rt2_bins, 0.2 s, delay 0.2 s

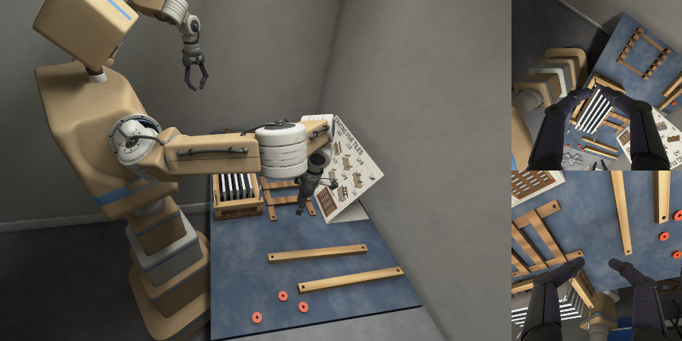R 394 -437 203, -4 9 -100, -78 -63 -2, 36, tips 0 -27 146, 0 26 146. L 385 205 392, 0 0 -100, 100 3 0, 14, tips 0 16 146, 0 -15 146. Base. Camera -43 -737 821, 47 57 -68, 79 -62 2

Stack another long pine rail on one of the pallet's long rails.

0 133 99 119 124 126 152 182 128 128 128 128 128 128 128 128 128 128 128 128 227 128 128 128 128 128 128 128 128 128
